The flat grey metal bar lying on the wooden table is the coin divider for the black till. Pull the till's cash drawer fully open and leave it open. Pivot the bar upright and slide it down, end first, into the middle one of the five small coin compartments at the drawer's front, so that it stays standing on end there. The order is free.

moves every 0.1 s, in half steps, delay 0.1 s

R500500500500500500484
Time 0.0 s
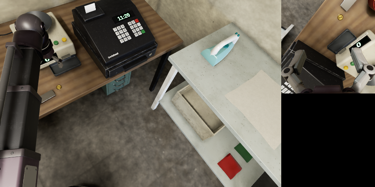C564 R434659352500600500401500517070e438610327

R517500506506504502500
R544498516515508507500
R574496525523514512500
R595492534530518519500
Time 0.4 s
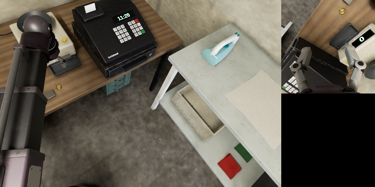C564 R444659355496599510403493523054e448610326

R602486536532520525500
R605482536530520528500
R605476536527518532500
R603472535525518535500
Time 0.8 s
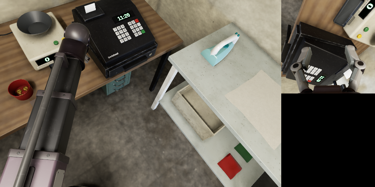C564 R464656362480593531410471531054e468610323

R602468534522518536500
R603464532520518536500
R603462532520516536500
R601458531520516536500
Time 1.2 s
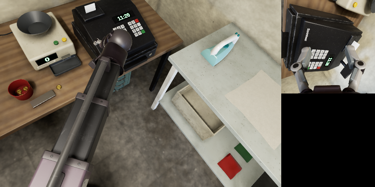C564 R489647371460576551429439535054e502610322

R601454531519516538500
R601452531517514537500
R599452530517514537500
R599450530516516534500
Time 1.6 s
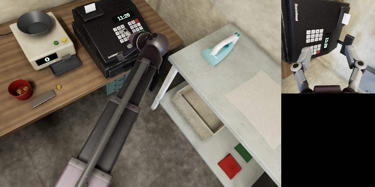C564 R509639376449558564450420533054e521610322

R596450528517514532500
R591452525516512531500
R579460521512510526500
R560468517509510520500
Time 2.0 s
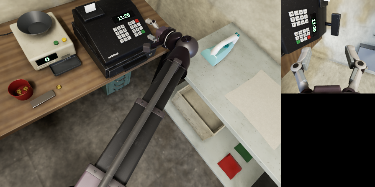C564 R532627383444535575477406526054e547610324

R537480512506506513500
R513490506
hold
hold
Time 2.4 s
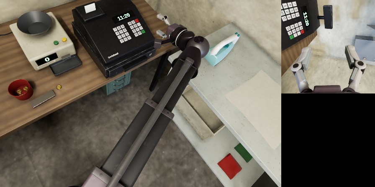C564 R537625384444530578483404524054e551610325

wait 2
R500500500
R500504500
R500510500e498510499
R500518500e498520499
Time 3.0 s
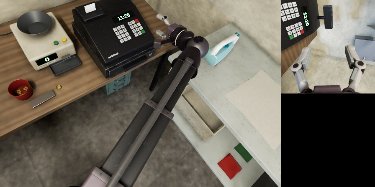C564 R537625384444530578483405524054e551611325

R500526500e498526499
R500532500e500534500
R500538500e500538500
R500544500e500542500
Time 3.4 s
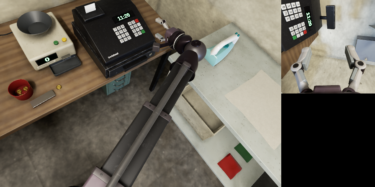C564 R537630384444530578483405524054e551616325

R500552500e499544502
R500554500e499544502
R500554500e499544502
R500552500e500544500
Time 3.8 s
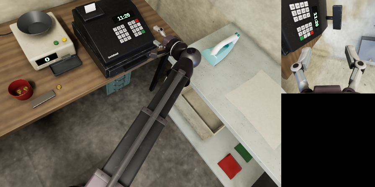C564 R537642384445531577482405526054e551628325

R500548500e500544500
R500550500e500544500
R500550500e500544500
R500548500e500544500
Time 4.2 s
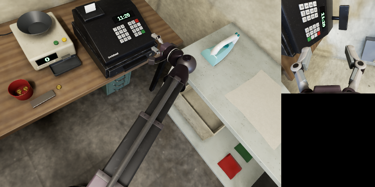C564 R537652384445532577482405526054e551638325

R500548500e500544500
R500548500e500544500
R500550500e500544500
R500550500e500544500
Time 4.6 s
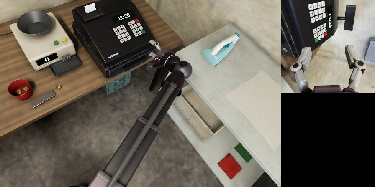C564 R537662384445531577482405526054e551648325

R500550500e500544500
R500550500e500544500
R500548500e500544500
R500548500e500544500
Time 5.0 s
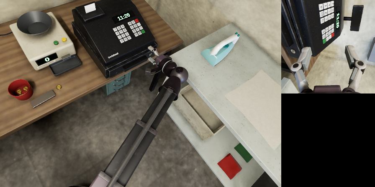C564 R537672384445532577482405526054e551658325

R500548500e500544500
R500548500e500544500
R500548500e500544500
R500552500e500544500
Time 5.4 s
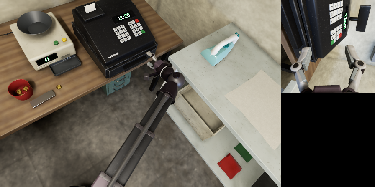C564 R537682384445531577482405525054e551668325

R502550501e500544500
R500550500e500544500
R500548500e498544499
R500550500e498544499
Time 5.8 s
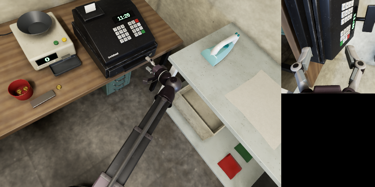C564 R537692384445532577482405526054e551678325

R500548500e500544500
R500548500e498544499
R500550500e500544500
R500550500e500544500
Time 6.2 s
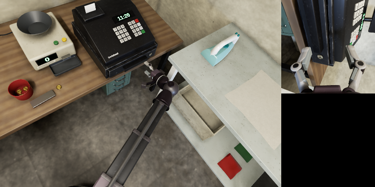C564 R537701384445531577482405525054e551686325

R500548500e500544500
R500542500e501544498
R500534500e501542498
R500526500e501530498
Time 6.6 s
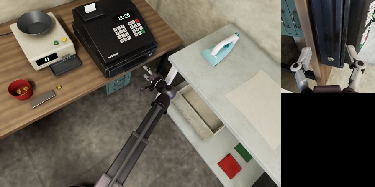C564 R537712384445530578483405525054e551698325

R500516500e500518500
R500508500e500510500
hold
hold
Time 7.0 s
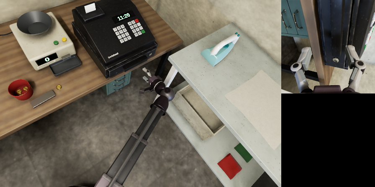C564 R537715384444530578483405524054e551700325

R480500528
R460502555
R455502559
R462502549
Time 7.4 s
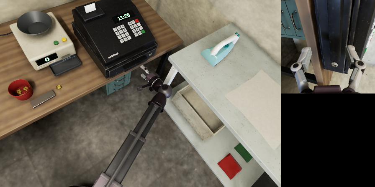C564 R532715390444530578483405525054e547700330

R472500537
R481500526
R491498514
hold
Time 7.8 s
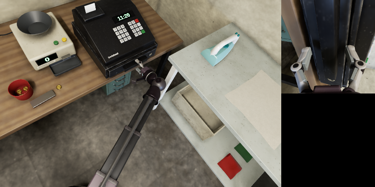C564 R526715399444530578483405524054e542701338

hold
R501500498498500499460
R500500500498500499460
R500498500500500500460
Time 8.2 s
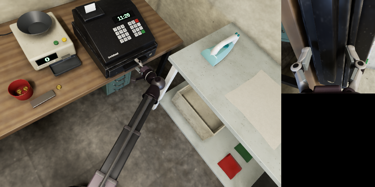C564 R526715399445531577482405525053e542700339

R500500500500500500460
R500500500500500500460
hold
hold
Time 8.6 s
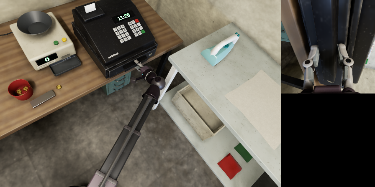C564 R526715399445530578483405525028e542700339

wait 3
R502500497
R506500490
R514500478
R524500466
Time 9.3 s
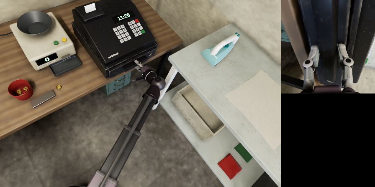C564 R526715398444529578483404524028e542700338

R538500444
R549500429
R556500419
R559500414
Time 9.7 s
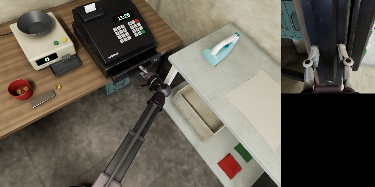C564 R534715388444529578483404524028e547700330

R565500409
R566500407
R566500407
R566500407
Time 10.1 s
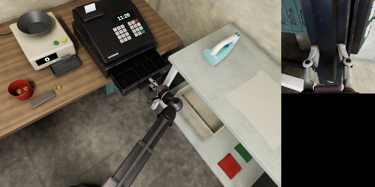C564 R548715368444529577483404524028e559700312

R564500410
R561500415
R553500424
R546500435
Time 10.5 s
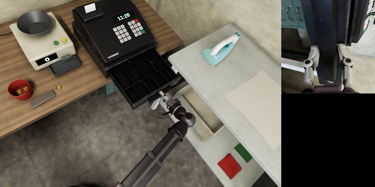C564 R562715348444530577483404524028e572700292

R537500450
R526500462
R519500474
R513500482
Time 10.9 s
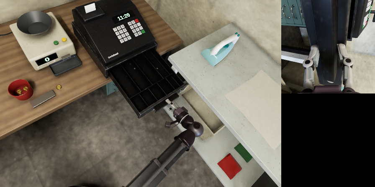C564 R568715340444530577483404524028e576700285

R510500488
R508500491
R504500493
hold
hold
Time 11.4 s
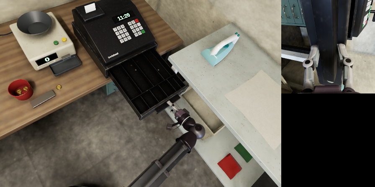C564 R569715338444530577483404524028e578700283

R499498497500500500500
hold
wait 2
R499498497500500500526
hold
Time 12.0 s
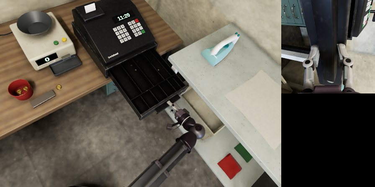C564 R569715338444530577483404524028e578700283

R499498497
hold
hold
hold
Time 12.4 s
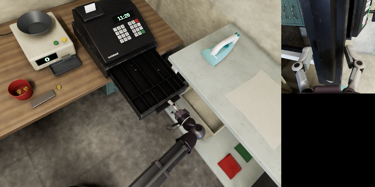C564 R569714337444529577483404524054e578700283

R505502496
R516502482498502499500
R525502468
R524502466
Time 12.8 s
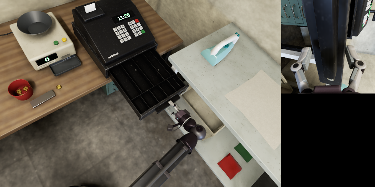C564 R571715335445530578483405525054e580700279

R519500474
R509500486
R502500497
hold
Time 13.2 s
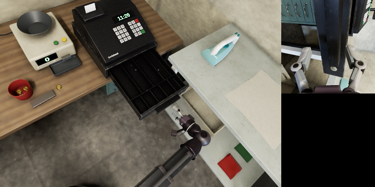C564 R575715330445530578483405525054e582700276

hold
R500496500
R500484500e500484500
R500468500e500468500
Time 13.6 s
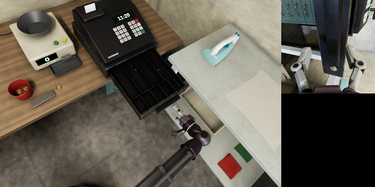C564 R575714330445530578483405525054e582699276

R500458500e500460500
R500458500e500458500
R500468500e500468500
hold
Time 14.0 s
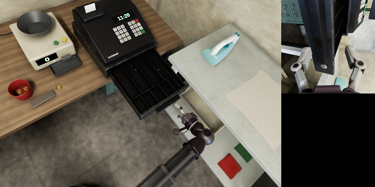C564 R575705330445530578483405525054e582690276

hold
hold
hold
hold
R471502489496496502500
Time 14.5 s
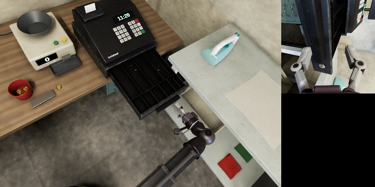C564 R575705330445530578483405525054e582690276

R440504476491494506500
R409506464486492510500
R394508459484490511500
R387508457482490510500
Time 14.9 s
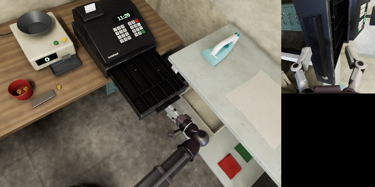C564 R560706324439533572487406531054e568690272

R385508460481490512500
R384510467480488513500
R383512476479488510500
R384512486477488509500
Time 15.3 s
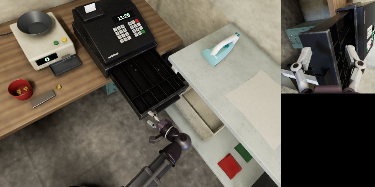C564 R534708316431537562492411544054e548690268

R382512492475488510500
R383514502471486508500
R384514512472486506500
R385514522471486505500
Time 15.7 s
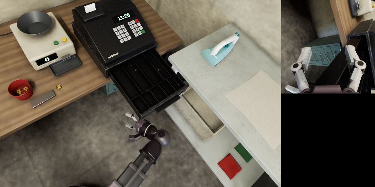C564 R508711315423543547492420560054e528690273

R386514527469486504500
R389514536468484501500
R392514540468484501500
R391512545468486501500
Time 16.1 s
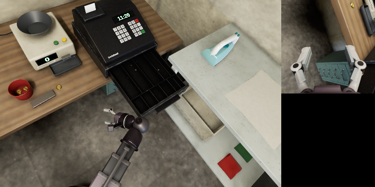C564 R483715321418550528486436576054e510690287

R392510547468486501500
R392506550469486500500
R394504551469486500500
R394500551468484499500
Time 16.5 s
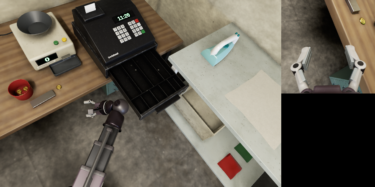C564 R459717331416554506478455587054e491690306

R393498553468484499500
R393496553468486499500
R394496551468486499500
R401494548468486499500
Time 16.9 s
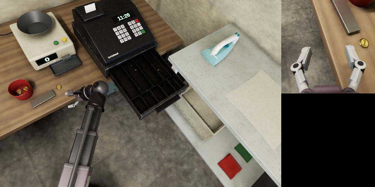C564 R438717340417554486468475592054e476690322

R409492547471488498500
R426492538478490498500
R444492528483492497500
R470494514491496499500
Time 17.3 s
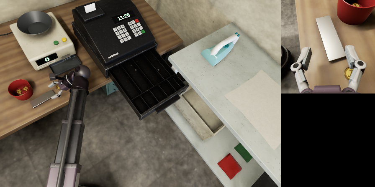C564 R418715349421551467459496591054e457690340

hold
hold
R502500501500500500500
R499504502501498498500
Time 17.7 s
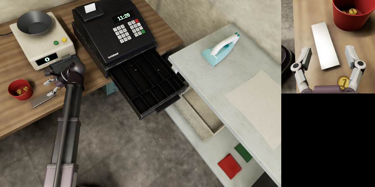C564 R414715351422550463458500591054e454690344

R495518497505492489500
R489534491510484480500
R490538489512480477500
R492534490514480478500
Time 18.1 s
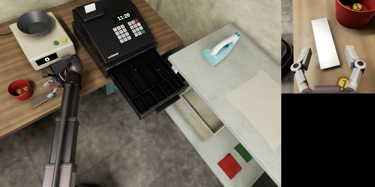C564 R413718350428558461452500588054e450690344

R494528494513484480500
R496522495511486483500
R498518496510488488500
R497516498509490489500
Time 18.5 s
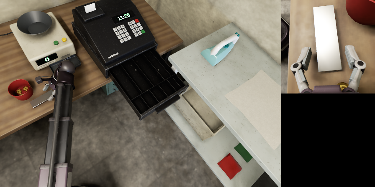C564 R412725348445572458440500580054e441690344

R498510499504494493500
hold
hold
R500500500500500500460
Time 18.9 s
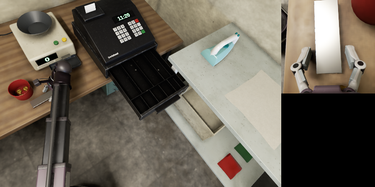C564 R411727348449575459437500578054e439690344

R500500500500500500460
R500500500500500500460
R500500500500500500460
R500500500500500500490
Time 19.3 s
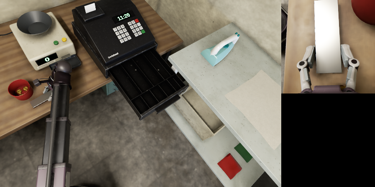C564 R411727348449576459437500578040e439690344

R500500500500500500490
R500500500500500500490
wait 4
R500496500
R500488500e500488500
R498474499e500476500
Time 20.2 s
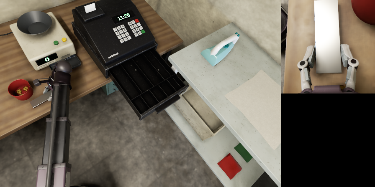C564 R411727348449576459437500578039e439689344

R498460499e500464500
R500448500e503456502
R502440501e506456506
R502442501500500500500e504456505
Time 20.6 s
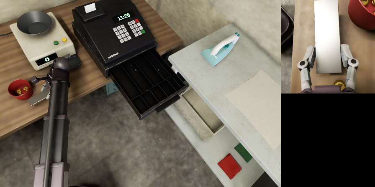C564 R411718348449575458437500578039e440680344

R500444500e503456502
R500448500e500456500
R500448500e500456500
R500448500e500456500
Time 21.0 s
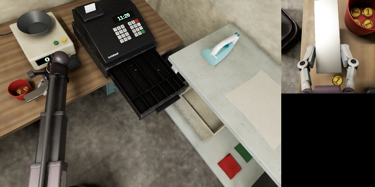C564 R411709348448574458437500578039e440672344

R500448500e500456500
R500446500e502456501
R500446500e502456501
R500450500e500456500
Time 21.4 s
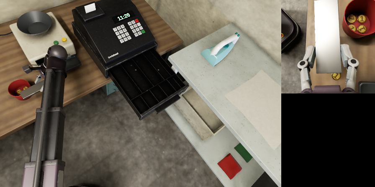C564 R411699348448574458437500578039e440662344

R500456500e497456498
R500470500e498466496
R500486500e499484497
hold
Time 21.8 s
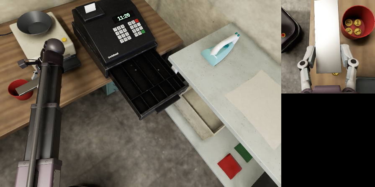C564 R411690348449575459437500578039e439653344

hold
R524514499509500489500
R550530499519500477500
R574538499528502468500
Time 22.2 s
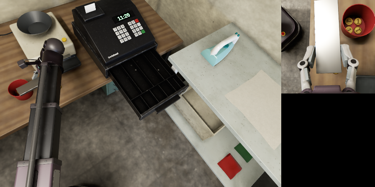C564 R413691348452578461437500578039e440653343

R591540503533502459500
R599536504535502456500
R602528503534500453500
R602518500534500453500
